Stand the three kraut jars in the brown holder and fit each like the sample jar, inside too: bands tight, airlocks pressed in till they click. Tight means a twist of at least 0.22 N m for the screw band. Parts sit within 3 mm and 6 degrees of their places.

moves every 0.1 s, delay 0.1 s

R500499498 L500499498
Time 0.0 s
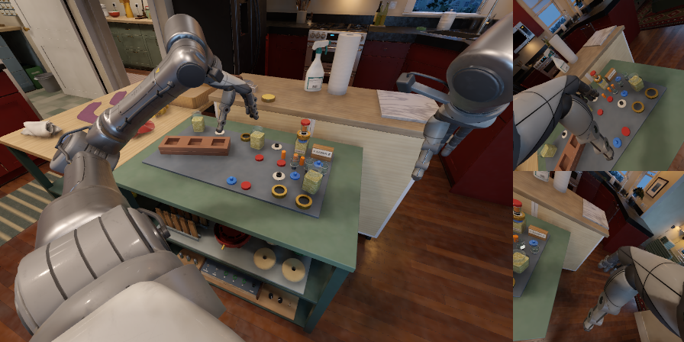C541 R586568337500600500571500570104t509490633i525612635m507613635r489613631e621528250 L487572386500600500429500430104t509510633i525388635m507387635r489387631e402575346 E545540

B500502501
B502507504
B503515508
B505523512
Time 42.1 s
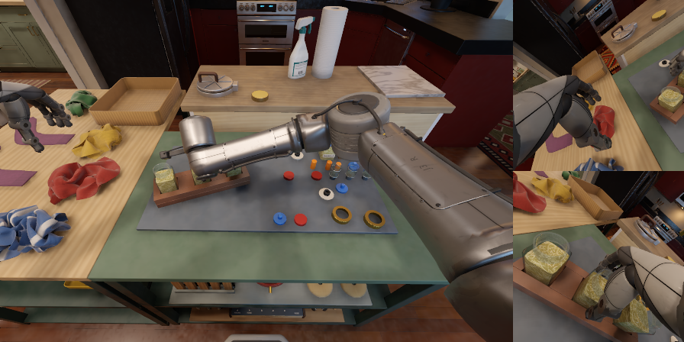C546 R452627374499600499465501594077t511504634i525597635m507597636r489598631e549558333 L381575352500600500510500400078t511496634i525403636m507402635r489402631e348563254 E500546

R501493499
R501487499
R501478499e500486501
R501470499e500478501
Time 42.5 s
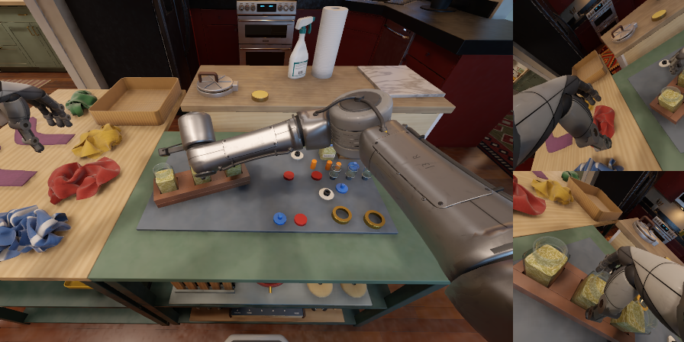C546 R452622374499600499466501594077t511504634i525597635m507597636r489598631e549554333 L381574352499600500510500400078t511496634i525403636m507402635r489402631e348563254 E500546

R501466499
R501467499
R501474498
R501482499
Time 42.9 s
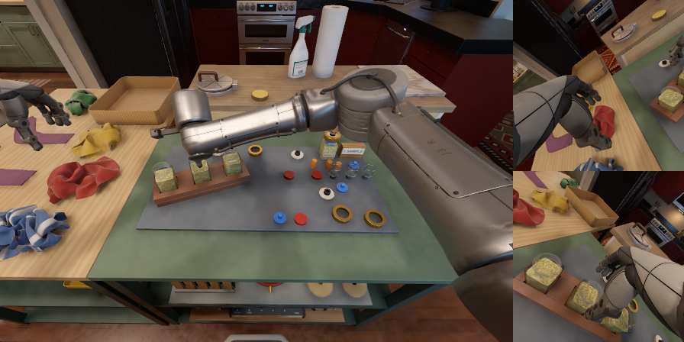C546 R452609374499600499465501594077t511504634i525597635m507597636r489598631e550546333 L381574352500600500510500400078t511496634i525403636m507402635r489402631e348563255 E500546

R501490500
hold
hold
hold
Ri500501500m500499499
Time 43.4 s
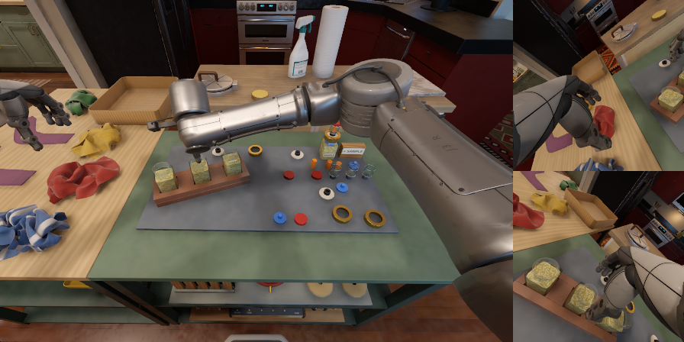C546 R452606374499600499465501594077t511504634i525597635m507597636r489598631e550544333 L381574352500600500510500400078t511496634i525403636m507402635r489402631e348563255 E500546

Rt500497500i498505500m499487496r500492499
Rt499492500i495510500m498462479r499466489
Rt498488499i493509500m499455460r500448464
Rt498489499i493509499m501468456r500458447
Ri496505499r502481458
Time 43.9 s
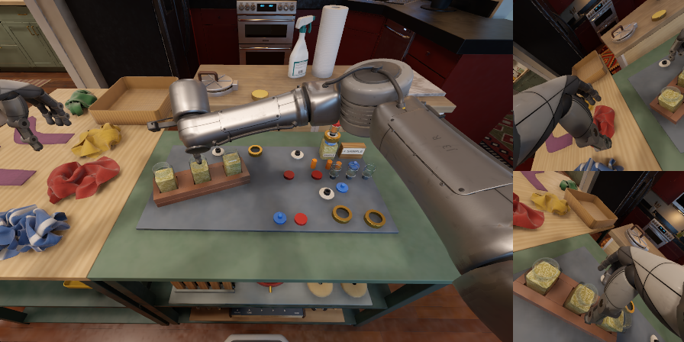C546 R452606374499600499465501594071t509494634i519608635m505553604r488552607e550544333 L381574352500600500510500400078t511496634i525403636m507402635r489402631e348563255 E500546

Rm501497488
Rm501499493r501499493
Rr500500495
R504499497500499500500t501506501i500497501
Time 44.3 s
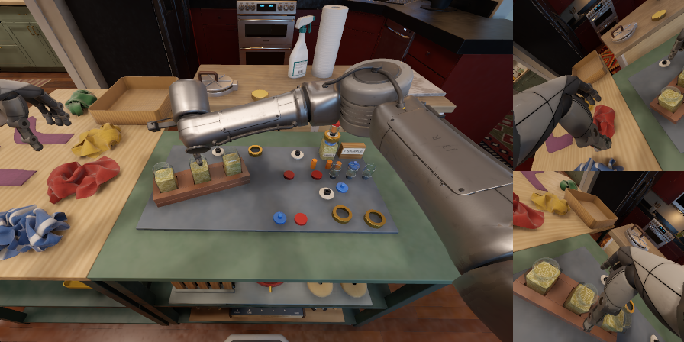C546 R452606374499600499465501594074t509489633i516612634m507547582r490543574e550544333 L381574352500600500510500400078t511496634i525403636m507402635r489402631e348563255 E500546

R510499493500496500500t501509501i500494501r500501498
R521498488500493500500t502511501i500491501
R531499483500489500500t502510500i500490500e538498501
R539501479500486500500t502510500i500490500e546497499 Le501502503
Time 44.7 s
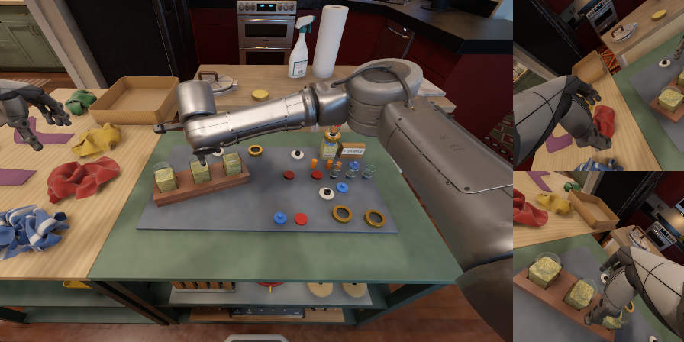C546 R458606371499600499459500591059t510500634i516603636m507547581r489543571e560544334 L381574351500600500510500400078t511496634i525403636m507402635r489402631e348563254 E500546

R544505476500485500500t502510500i500490500e553500496
R545510475499484500500t502510500i500490500e554505493
R545514475499484500500t502510500i500489500e552506490
R544519476499484500500t502509500i500489500e549507488
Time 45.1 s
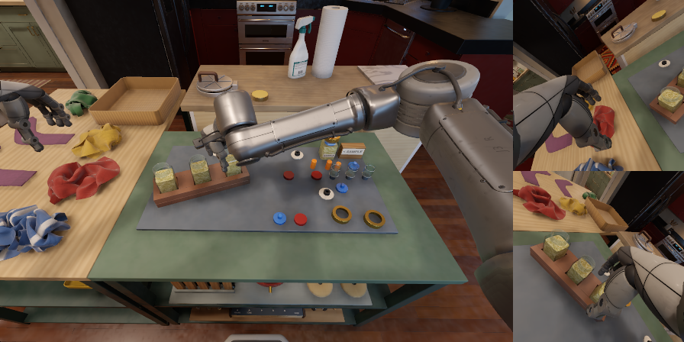C546 R475610362499600500440500580040t512513634i516590636m507547581r489543571e582546331 L380575352500600500510500400078t511496634i525403636m507402635r489402631e348564255 E500546

R544521476499484500500t502509500i500489500
R543521476500484500500t501508500i500489500
R543523476500485499500t501507500i500494500
R543522476499485499500t499497500
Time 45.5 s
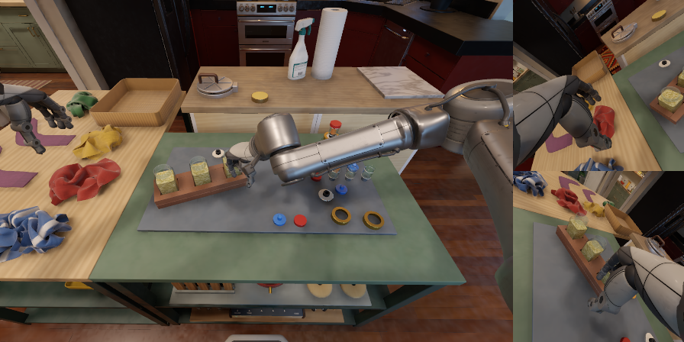C546 R493620352499600501423499564022t514523634i516576636m507547581r489543571e602551324 L380576352500600500510500400078t511496634i525403636m507402635r489402631e347565254 E500546

R543522476499485500500t500504499i501492498m500500499r500500499
R541521477499485500500t500501500i500498500r500500501
R539520479499486500500t500502500
R532517482499489500500t500507499i500494499m500500499r500500499
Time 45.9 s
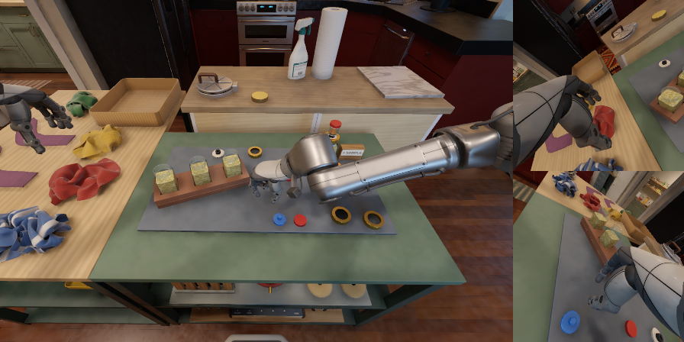C546 R510629343500600500411500546017t514526634i517572635m507547580r489543571e617552314 L380576352500600500510500400078t511496634i525403636m507402635r489402631e347565254 E500546

R523512487500492500500t500501500i499501500m500500501r500500499
R514506492500495500500t500501500
Rr500500501
R502500499
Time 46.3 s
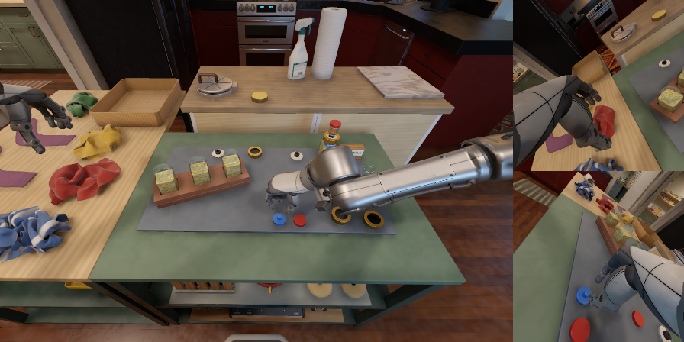C546 R518634338500600501407499537016t515528634i516573635m507547580r489543571e622551310 L380576352500600500510500400078t511496634i525403636m507402635r489402631e347565255 E500546

hold
hold
hold
R501503498
R501508498
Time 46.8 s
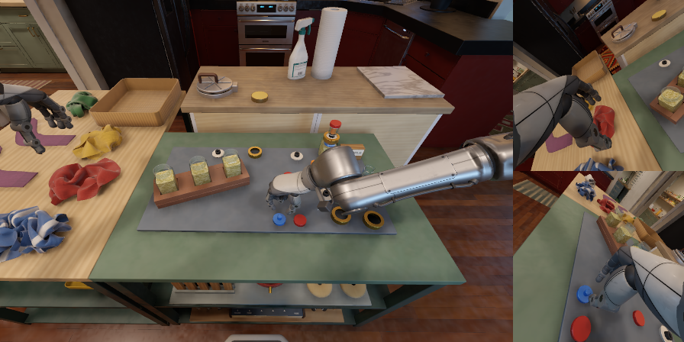C546 R518634339500600500407500537016t515528634i516573635m507547581r489543571e622551310 L380576352500600500510500400078t511496634i525403636m507402635r489402631e347565254 E500546

R501513499
R500516499t500501500i500498500
R500515498t501505500i501495500
R501511498500500500500t501506500i500495500
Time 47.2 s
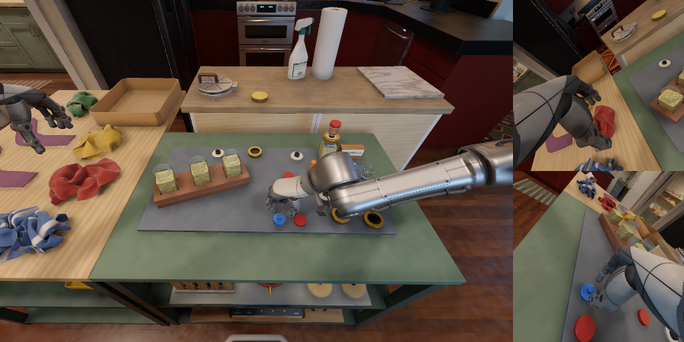C546 R518640338500600500407500537015t515528634i516572636m507547581r489543571e621557310 L380576352500600500510500400078t511496634i525403636m507402635r489402631e347565254 E500546

R501506499t501508500i500495500
R501502500t500503500i500495500
Rt500503500i500495500
R501500499t500501500i500498500
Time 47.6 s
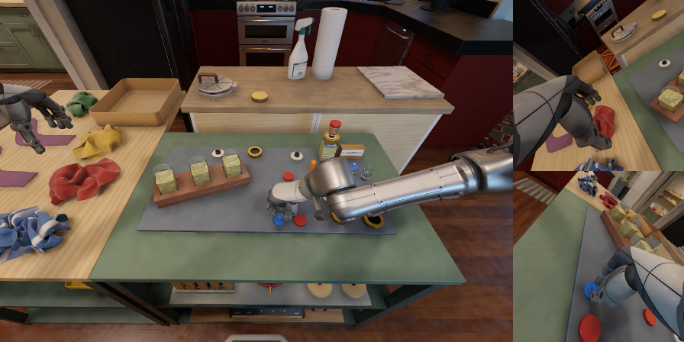C546 R518642338500600500407500537005t516535634i517566636m507547581r489543571e621558310 L380576352500600500510500400078t511496634i525403636m507402635r489402631e347565254 E500546

Rt500504499i501495498m500500499r500500499
Rt500506499i501493498m500500496r500500497
hold
Rt500505499i501495499m500500496r500500497
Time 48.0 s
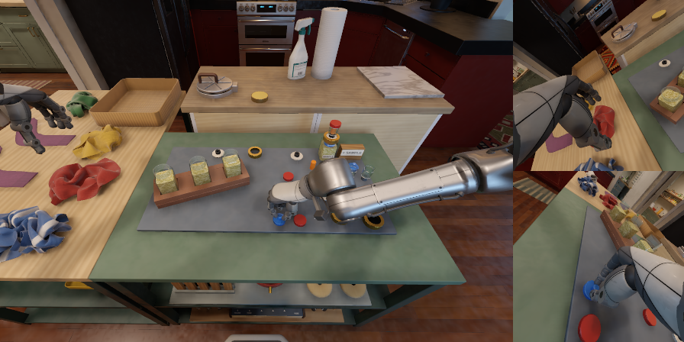C546 R518642338500600500407500537002t516536634i517563635m507547579r489544570e621559310 L380576352500600500510500400078t511496634i525403636m507402635r489402631e347565254 E500546

R501498499t500505498m500500497r500500497
R501493499t500506498m500500497r500500497
R501487499t500505498m500500497r500500497
R501479499
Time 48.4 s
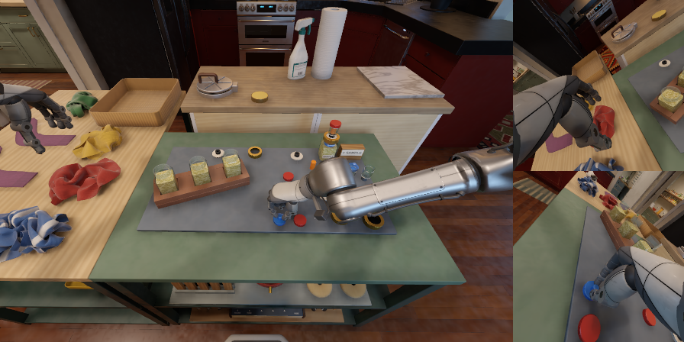C546 R518641338500600500407500537002t516537634i517563635m507547574r490544566e622557310 L380576352500600500510500400078t511496634i525403636m507402635r489402631e347565254 E500546

R501473499t500505499m500500497r500501498
R500475499
R500482499
R501490499i500494498m500501499r500501499
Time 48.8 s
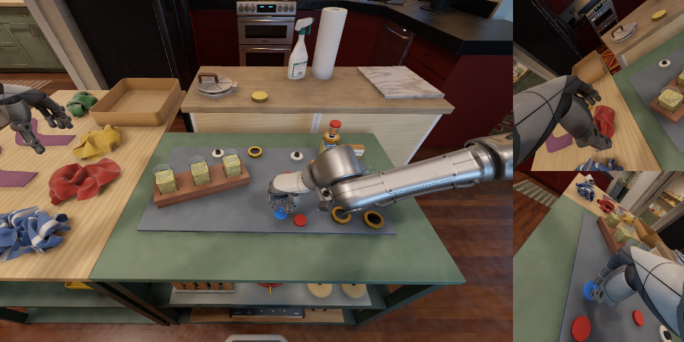C546 R518631338500600500407500537002t516537634i517563635m507547571r489544564e622549310 L380576352500600500510500400078t511496634i525403636m507402635r489402631e347565255 E500546

R501496499
hold
hold
hold
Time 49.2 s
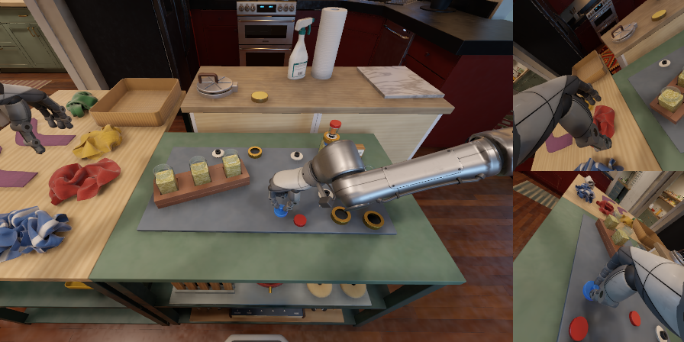C546 R518630338500600500407500537003t516537634i517563635m507548570r489545563e622548310 L380576352500600500510500400078t511496634i525403636m507402635r489402631e347565254 E500546

hold
hold
R500500499
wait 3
R494496503500499500500
R485492508
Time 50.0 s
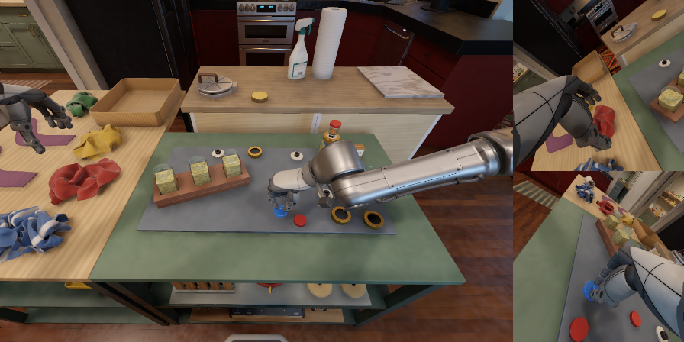C546 R518630338500600500407500537003t516537634i517563635m507548570r489545563e622548310 L380576352500600500510500400078t511496634i525403636m507402635r489402631e347565254 E500546

R473487514500498500500
R463482519500497500500
R456479523500496500500
R454478524501496500500
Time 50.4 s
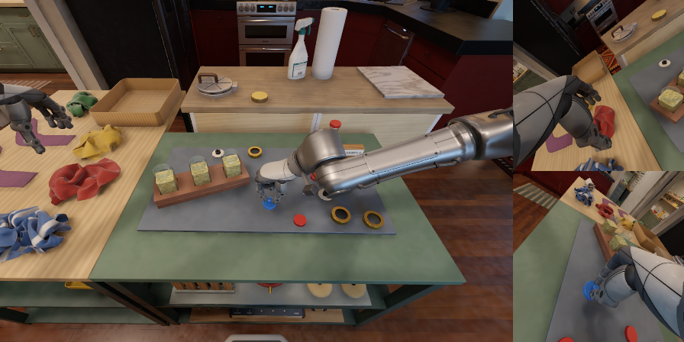C546 R505624345500600499406500533003t516537634i517563635m507548570r489545563e607542320 L380576352499600500510500400078t511496634i525403636m507402635r489402631e347565254 E500546

R453477524501496500500
R454477524501496501500e449475517
R453477524501496501500e447476514
R454477524501496500500e449483511
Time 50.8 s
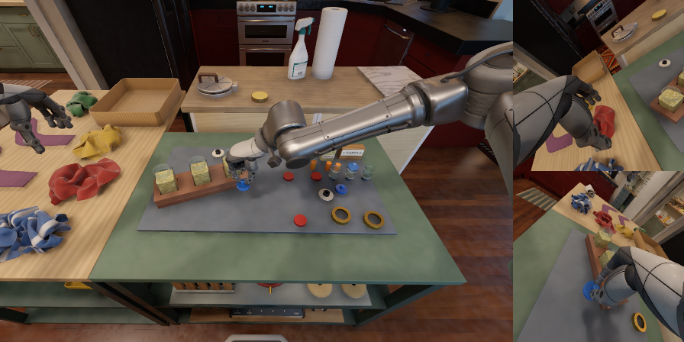C546 R485614356500600499404500527003t516537634i517563635m507548570r489545563e586530328 L380575352499600500510500400078t511496634i525403636m507402635r489402631e347564255 E500546

R453477525501496500500e449491510
R454481524501496500500e450501509
R454487524501496501500e451511508
R457494522501496501500e453517506
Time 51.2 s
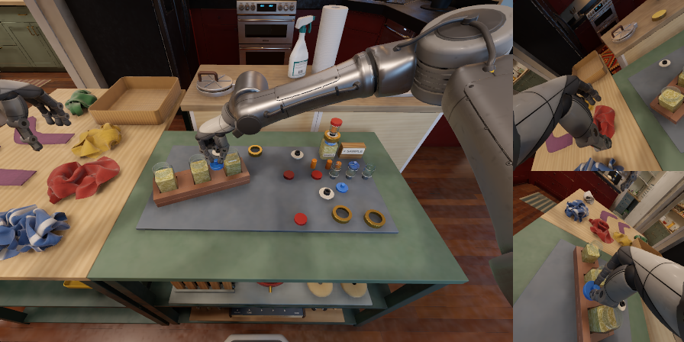C546 R465606367501600499402501521003t516537634i517563635m507548570r489545563e566529332 L380574352499600500510500400078t511496634i525403636m507402635r489402631e348563255 E500546

R467500517
R479503512501498500500
R492502506
R499500501
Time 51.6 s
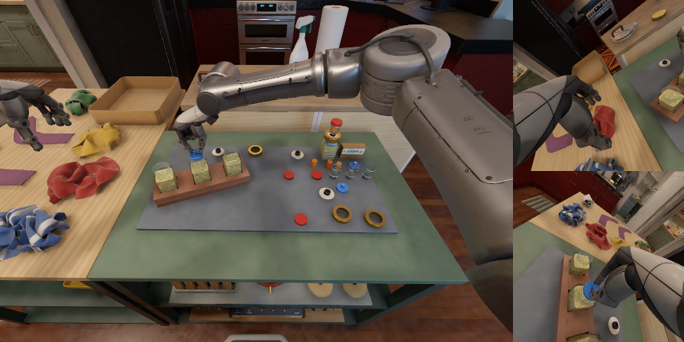C546 R452606373500600499401500517003t516537634i517563635m507548570r489545563e554535333 L381574351499600500510500400078t511496634i525403636m507402635r489402631e348563255 E500546

hold
Rt501506498
R501500499i501496499
R502503499t501505499m500500501
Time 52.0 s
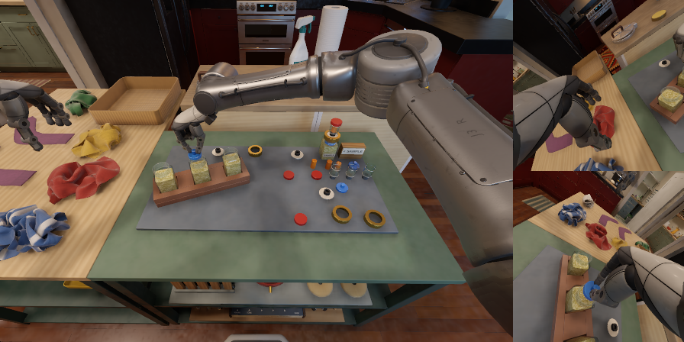C546 R452606374500600500401500517002t516537634i517563635m507548570r489545563e554535333 L381574351499600500510500400078t511496634i525403636m507402635r489402631e348563255 E500546

R503506499t501504499i501497499m500500502r500500501
R504508499500501501500t500503499i500497499r500499502
R503509498m500499502
R502510498r500499502
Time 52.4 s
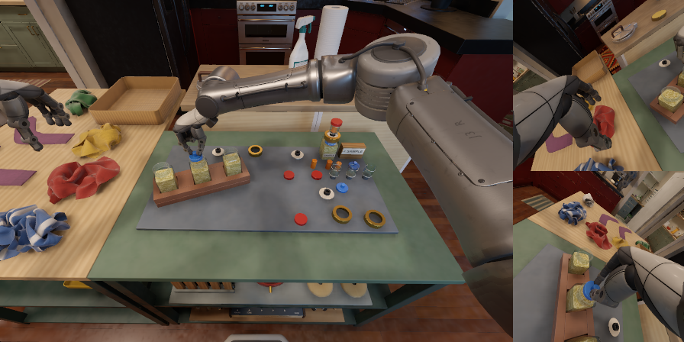C546 R453609374499600500402499518003t516537634i517564635m507548572r489545564e555537333 L381574351500600500510500400078t511496634i525403636m507402635r489402631e348563255 E500546

R501510499m499500502
R501509499
R501507499t500502500m500500502r500500501
R501504499
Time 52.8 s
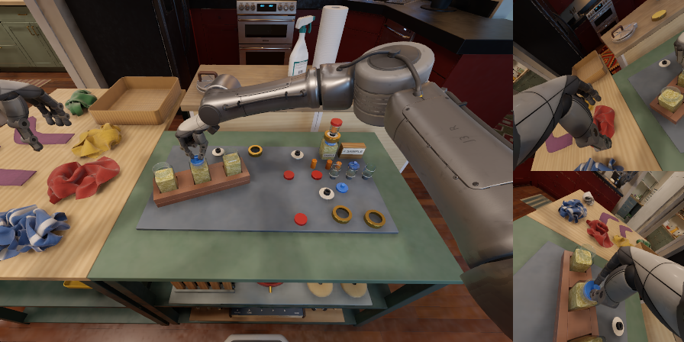C546 R453613374499600500402499518003t516537634i517564635m507547574r490544566e555539333 L381574351500600500510500400078t511496634i525403636m507402635r489402631e348563255 E500546

hold
R502499498i500498499r500500501
hold
hold
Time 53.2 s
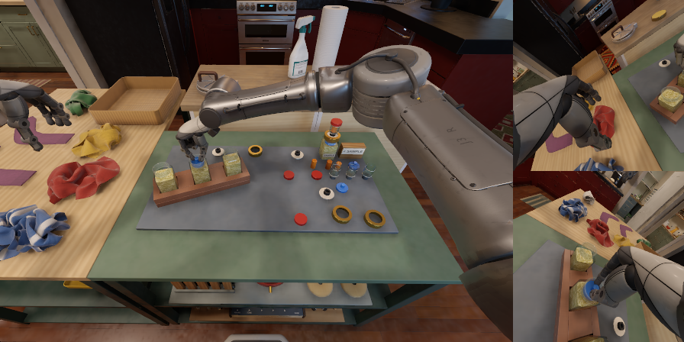C546 R453614374499600500402499518002t516537634i517564635m507547575r489544567e555540333 L381574351500600500510500400078t511496634i525403636m507402635r489402631e348563255 E500546

hold
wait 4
Rt500501500i500498500
Rt500499500i500499500
Ri500501500
